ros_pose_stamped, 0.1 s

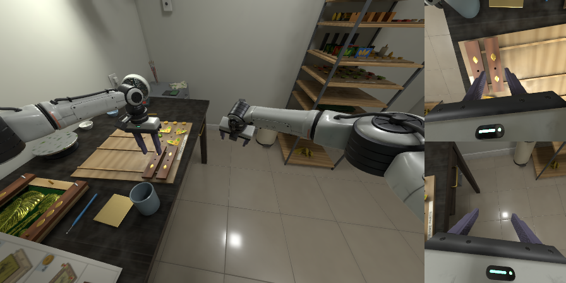R 688 -21 86, 52 0 -85, -22 -97 -14, 96. L 563 338 84, 0 0 -100, -6 100 0, 55. Base. Camera 154 11 529, 75 10 -65, 14 -99 0
right_pose: {position: {x: 0.6884, y: -0.0210, z: 0.0861}, orientation: {x: -0.954, y: 0.124, z: -0.270, w: 0.036}}
right_gripper: {position: 0.0961}
left_pose: {position: {x: 0.5634, y: 0.3381, z: 0.0837}, orientation: {x: 0.028, y: -1.000, z: -0.001, w: 0.000}}
left_gripper: {position: 0.0548}
base: {forward: 0.0000, left: 0.0000, turn_left: 0.000}

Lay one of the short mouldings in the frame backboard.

right_pose: {position: {x: 0.6884, y: -0.0210, z: 0.0863}, orientation: {x: -0.954, y: 0.124, z: -0.270, w: 0.037}}
left_pose: {position: {x: 0.5634, y: 0.3388, z: 0.0781}, orientation: {x: 0.028, y: -1.000, z: -0.001, w: 0.000}}
